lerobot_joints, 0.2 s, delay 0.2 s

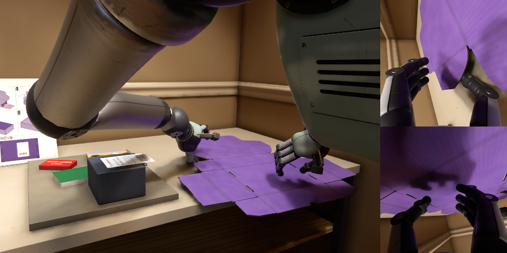R joints 82 57 -110 131 -61 -58 89, 493 -255 47, 62 -9 -78, 36 92 18, 50, tips 0 -35 145, 23 34 147, 0 33 146, -23 33 146. L joints 58 21 -77 74 -18 -17 67, 734 -74 59, 61 -60 -51, -37 35 -86, 60, tips 0 40 145, 23 -38 146, 0 -38 146, -23 -38 146. Torso joints 674. Base. Camera -108 340 321, 89 -41 -20, -41 -91 2
{"right_j1.pos": 82.5, "right_j2.pos": 56.7, "right_j3.pos": -109.7, "right_j4.pos": 131.2, "right_j5.pos": -61.2, "right_j6.pos": -58.4, "right_j7.pos": 89.3, "right_grip.pos": 40, "right_thumb_x.pos": 0.0, "right_thumb_y.pos": -35.1, "right_thumb_z.pos": 144.8, "right_index_x.pos": 23.0, "right_index_y.pos": 33.6, "right_index_z.pos": 147.1, "right_middle_x.pos": 0.0, "right_middle_y.pos": 32.7, "right_middle_z.pos": 146.5, "right_ring_x.pos": -23.0, "right_ring_y.pos": 32.7, "right_ring_z.pos": 146.5, "left_j1.pos": 58.5, "left_j2.pos": 20.7, "left_j3.pos": -77.1, "left_j4.pos": 74.1, "left_j5.pos": -18.0, "left_j6.pos": -16.7, "left_j7.pos": 66.7, "left_grip.pos": 48, "left_thumb_x.pos": 0.0, "left_thumb_y.pos": 39.8, "left_thumb_z.pos": 144.7, "left_index_x.pos": 23.0, "left_index_y.pos": -38.1, "left_index_z.pos": 146.5, "left_middle_x.pos": 0.0, "left_middle_y.pos": -38.1, "left_middle_z.pos": 146.5, "left_ring_x.pos": -23.0, "left_ring_y.pos": -38.3, "left_ring_z.pos": 146.5, "t1.pos": 674.4, "forward.pos": 0.0, "left.pos": 0.0, "turn_left.pos": 0.0}

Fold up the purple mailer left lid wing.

{"right_j1.pos": 80.2, "right_j2.pos": 59.9, "right_j3.pos": -120.2, "right_j4.pos": 125.2, "right_j5.pos": -20.0, "right_j6.pos": -65.0, "right_j7.pos": 55.2, "right_grip.pos": 40, "right_thumb_x.pos": 0.0, "right_thumb_y.pos": -35.0, "right_thumb_z.pos": 145.0, "right_index_x.pos": 23.0, "right_index_y.pos": 33.0, "right_index_z.pos": 146.5, "right_middle_x.pos": 0.0, "right_middle_y.pos": 33.0, "right_middle_z.pos": 146.5, "right_ring_x.pos": -23.0, "right_ring_y.pos": 33.0, "right_ring_z.pos": 146.5, "left_j1.pos": 58.5, "left_j2.pos": 20.8, "left_j3.pos": -77.1, "left_j4.pos": 74.1, "left_j5.pos": -18.0, "left_j6.pos": -16.6, "left_j7.pos": 66.7, "left_grip.pos": 48, "left_thumb_x.pos": 0.0, "left_thumb_y.pos": 39.1, "left_thumb_z.pos": 144.7, "left_index_x.pos": 23.0, "left_index_y.pos": -38.2, "left_index_z.pos": 146.4, "left_middle_x.pos": 0.0, "left_middle_y.pos": -38.2, "left_middle_z.pos": 146.4, "left_ring_x.pos": -23.0, "left_ring_y.pos": -38.2, "left_ring_z.pos": 146.4, "t1.pos": 674.5, "forward.pos": 0.1, "left.pos": -0.1, "turn_left.pos": 0.0}
